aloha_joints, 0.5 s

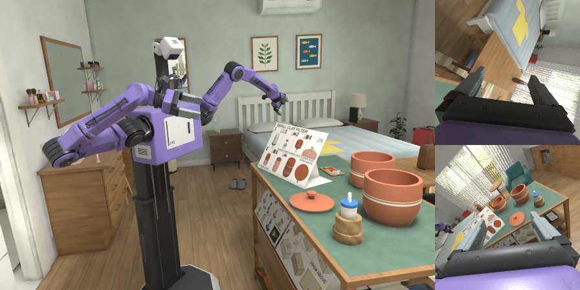R joints 142 97 81 144 89 56 27, 402 -186 472, 72 63 -29, 50 -77 -40, 94. L joints 149 20 -66 90 -23 -15 -41, 291 836 335, 0 81 -58, 20 57 80, 94. Torso joints 822. Base. Camera 1089 -1006 601, -58 78 -25, 81 58 -6
[2.608, 0.341, -1.160, 1.571, -0.399, -0.264, -0.717, 1.00, 2.481, 1.697, 1.405, 2.505, 1.557, 0.970, 0.479, 1.00, 0.822, 0.000, 0.000, 0.000]

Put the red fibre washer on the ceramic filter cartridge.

[2.614, 0.348, -1.164, 1.569, -0.400, -0.264, -0.719, 1.00, 2.480, 1.690, 1.404, 2.505, 1.551, 0.966, 0.489, 1.00, 0.822, 0.000, 0.000, -0.097]
